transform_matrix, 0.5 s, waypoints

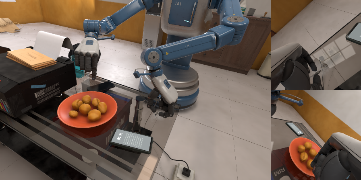R 891 -234 112, 23 14 -96, 82 50 28, 0, tips 29 63 114, 25 68 177, 9 62 106, -14 57 94, -31 55 85. L 851 119 0, -1 -15 -99, -8 -99 15, 3, tips 24 -49 155, 25 -84 156, 9 -62 105, -14 -57 94, -30 -55 85. Camera 1420 233 474, -78 -33 -53, -44 89 9
right matrix: -0.521 0.821 0.235 0.891 0.854 0.500 0.144 -0.234 0.001 0.276 -0.961 0.112; gripper: 0.000; thumb: 0.029 0.063 0.114; index: 0.025 0.068 0.177; middle: 0.009 0.062 0.106; ring: -0.014 0.057 0.094; little: -0.031 0.055 0.085
left matrix: 0.997 -0.079 -0.009 0.851 -0.080 -0.986 -0.145 0.119 0.003 0.146 -0.989 0.000; gripper: 0.003; thumb: 0.024 -0.049 0.155; index: 0.025 -0.084 0.156; middle: 0.009 -0.062 0.105; ring: -0.014 -0.057 0.094; little: -0.030 -0.055 0.085

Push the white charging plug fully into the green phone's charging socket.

right matrix: -0.527 0.818 0.229 0.891 0.850 0.509 0.137 -0.234 -0.005 0.267 -0.964 0.112; thumb: 0.030 0.063 0.113; index: 0.024 0.067 0.176
left matrix: 0.997 -0.080 -0.017 0.849 -0.081 -0.985 -0.154 0.118 -0.004 0.155 -0.988 0.001; gripper: 0.002; thumb: 0.024 -0.051 0.155; index: 0.026 -0.083 0.157
